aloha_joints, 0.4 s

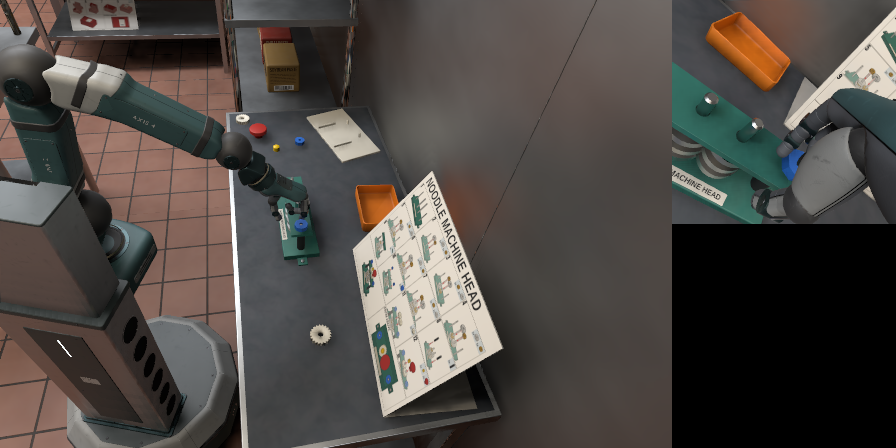R joints 78 -2 123 22 0, 175 -447 106, 0 0 -100, 21 -98 0, 24, tips 15 19 124, 15 74 126, 6 43 74. Torso joints 505. Base. Camera -544 -611 883, 68 5 -73, 15 -99 7
[1.353, -0.031, 2.154, 0.375, 0.003, 0.25, 0.015, 0.019, 0.124, 0.015, 0.074, 0.126, 0.006, 0.043, 0.074, 0.505, 0.000, 0.000, 0.000]

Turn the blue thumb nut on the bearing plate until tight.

[1.388, 0.019, 2.097, 0.384, 0.001, 0.26, 0.016, 0.019, 0.124, 0.015, 0.075, 0.125, 0.006, 0.044, 0.074, 0.505, 0.000, 0.000, 0.000]
